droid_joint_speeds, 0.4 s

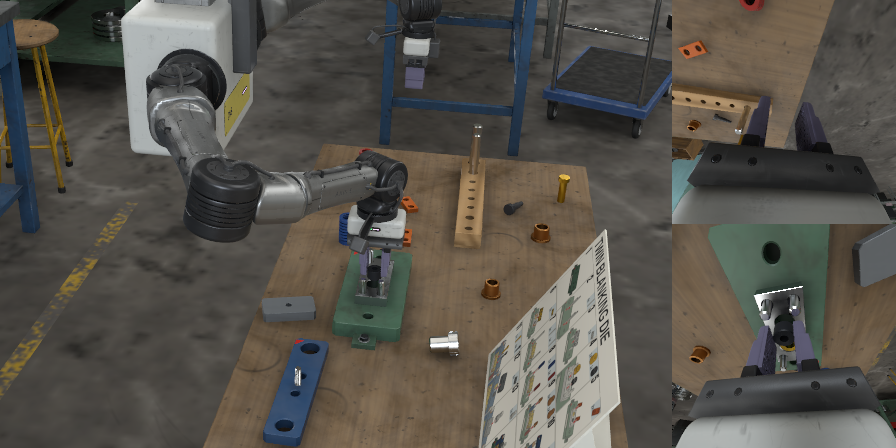R joints 90 68 -103 124 83 -79 -34, 411 -324 86, 1 0 -100, -100 0 -1, 24. L joints 99 62 -92 123 98 -93 62, 423 277 208, 0 0 -100, 0 100 0, 34. Torso joints 319. Base. Camera 547 -1825 1003, -12 87 -49, 99 15 3

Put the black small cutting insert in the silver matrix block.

[-0.09, -0.02, -0.03, -0.03, -0.07, 0.09, 0.00, 1.00, 0.00, 0.00, 0.00, 0.00, 0.00, 0.00, 0.00, 0.64, 0.000, 0.000, 0.000, 0.000]
